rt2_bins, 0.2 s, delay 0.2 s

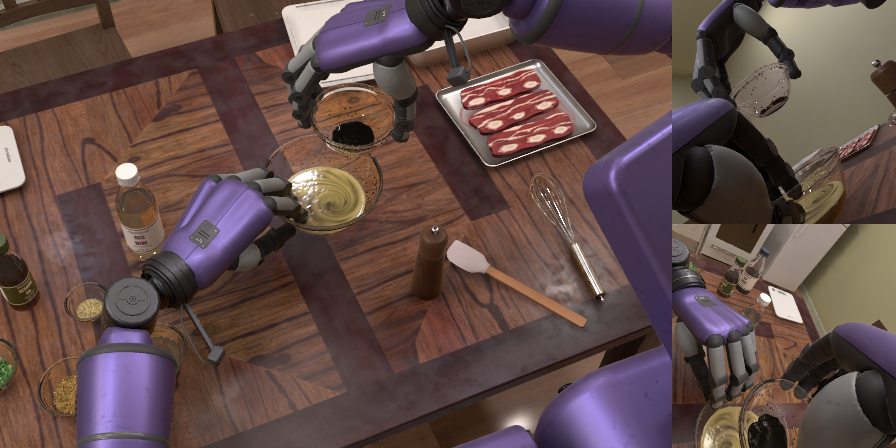R 797 164 278, 4 1 -100, 56 83 3, 126, tips 25 6 218, 37 158 220, 7 159 219, -22 155 213, -46 151 192. L 780 285 87, 37 -64 -67, -34 58 -74, 2, tips 26 -66 218, 37 -96 220, 7 -91 219, -22 -103 213, -48 -92 191. Camera -104 537 1306, 56 -21 -80, -35 -94 0

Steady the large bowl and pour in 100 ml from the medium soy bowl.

0 91 132 129 126 126 124 86 128 128 128 128 128 128 128 128 128 128 128 128 128 128 128 128 128 128 128 128 128 255 128 128 128 128 128 128 128 128 128 128 128 128 128 128 128
